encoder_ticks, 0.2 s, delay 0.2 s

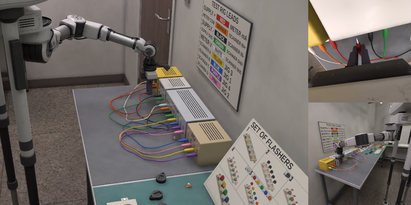R joints -46 88 103 91 -87 -76 -24, 788 12 48, 1 -1 -100, -35 -94 0, 10. Torso joints 679. Base. Camera -253 -1430 946, 53 71 -47, 82 -58 5
1521,3045,3222,3080,1055,1183,1771,10,679,0,0,2048

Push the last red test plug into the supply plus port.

1538,3040,3219,3054,1053,1180,1776,0,679,0,0,2048
